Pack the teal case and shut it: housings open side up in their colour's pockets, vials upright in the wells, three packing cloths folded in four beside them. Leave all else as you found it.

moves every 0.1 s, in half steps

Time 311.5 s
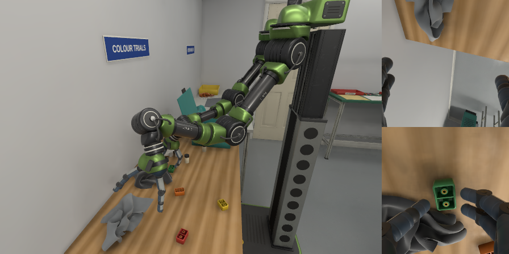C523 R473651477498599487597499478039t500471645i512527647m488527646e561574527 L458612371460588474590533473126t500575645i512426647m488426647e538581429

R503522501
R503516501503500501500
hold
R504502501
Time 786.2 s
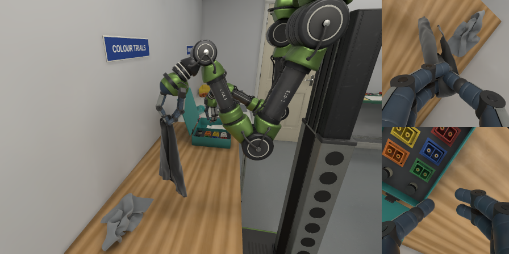C523 R530611540499600500546500411026t500477645i512521646m488521646e618585504 L480560405479598501406480473000t500505645i512497647m488496648e555581403

hold
R502498499
hold
hold
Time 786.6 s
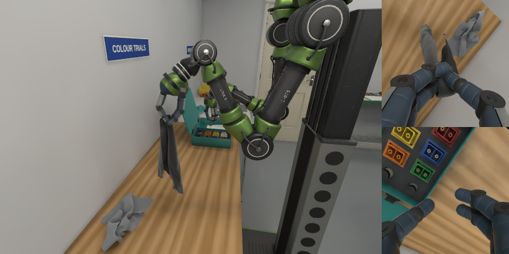C523 R530611540500600500546500411026t500477645i512521646m488521646e617585504 L480560405479598501406480473000t500505645i512497647m488496648e555581403

R503500501 L503500501
hold
R503500501
hold
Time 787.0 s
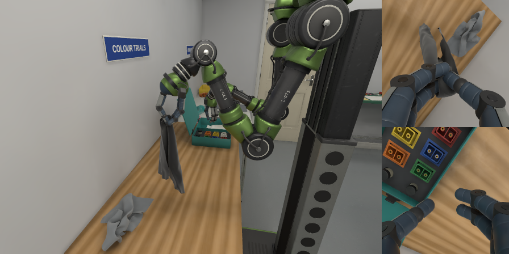C523 R531611540500600500546500411026t500477645i512521646m488521646e617585504 L480560405479598501406480473000t500505645i512497647m488496648e556581403

hold
L502498499
L503502501501500497500
L502508506500500494500
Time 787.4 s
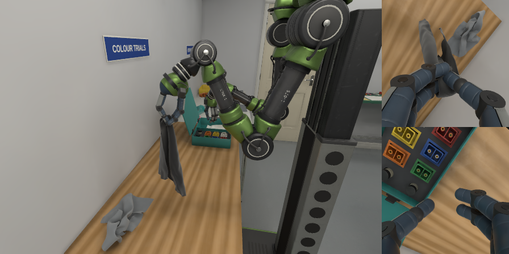C523 R531611540500600500546500411026t500477645i512521646m488521646e617585504 L480560405480598501406480473000t500505645i512497647m488496648e555581403

L503516510500500487500
L503524516500500479500
L505534522499500477500
L507540529499500477500
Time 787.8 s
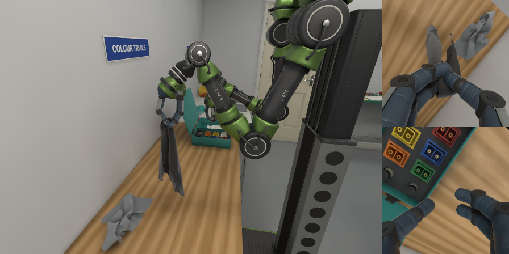C523 R531611540500600500546500411026t500477645i512521646m488521646e617585504 L480564408490599501404490473000t500505645i512497647m488496648e553580404

L510544537498500482500
L512544544500500487500
L513546548499500492500
L514546550
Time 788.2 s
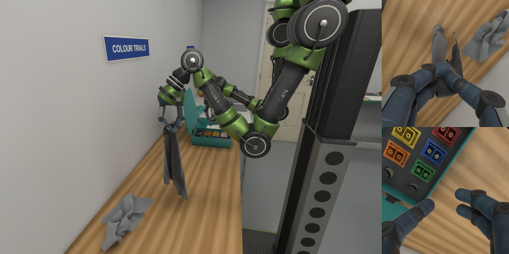C523 R530611540500600500546500411026t500477645i512521646m488521646e617585504 L482572415499600500404499473000t500505645i512497647m488496648e556581406

L514548552501500496500
L514548550
L514548550
L512548551
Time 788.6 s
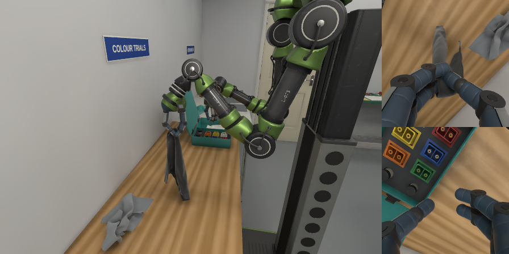C523 R531611540500600500546500411026t500477645i512521646m488521646e617585504 L484580423501600500404501473000t500505645i512497647m488496648e561582407

L514548550
L514548550
L514548550
L514548550
